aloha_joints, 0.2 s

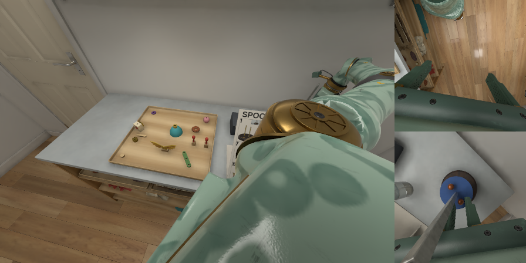R joints 98 122 -106 38 -94 92 -104, -35 -817 138, 22 -4 -98, -18 -98 0, 20. L joints 141 62 -111 127 154 -114 100, 349 264 326, 0 0 -100, 0 100 0, 110. Torso joints 336. Base. Head -55 48. Camera 112 -65 550, 38 -55 -74, -82 -57 0
[2.460, 1.089, -1.936, 2.225, 2.696, -1.993, 1.743, 1.00, 1.718, 2.130, -1.848, 0.663, -1.634, 1.607, -1.818, 0.18, 0.336, 0.000, 0.000, 0.000, -0.959, 0.839]

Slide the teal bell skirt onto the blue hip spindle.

[2.456, 1.090, -1.936, 2.225, 2.692, -1.991, 1.742, 1.00, 1.596, 2.151, -1.681, 0.696, -1.697, 1.713, -1.828, 0.17, 0.337, 0.000, 0.000, 0.000, -0.959, 0.839]
